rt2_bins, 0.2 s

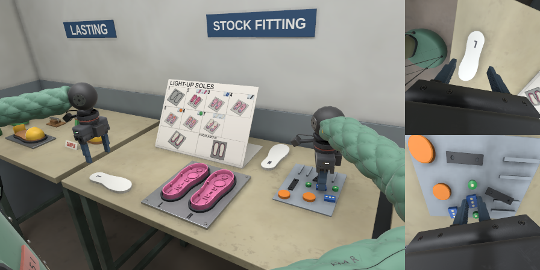R 909 -11 25, 0 0 -100, 81 59 0, 21. L 417 538 114, 0 0 -100, 92 38 0, 71. Base. Camera 191 -419 574, 52 74 -42, 79 -60 -8

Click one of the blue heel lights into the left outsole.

0 128 128 133 128 128 128 233 128 128 128 128 128 128 90 128 128 128
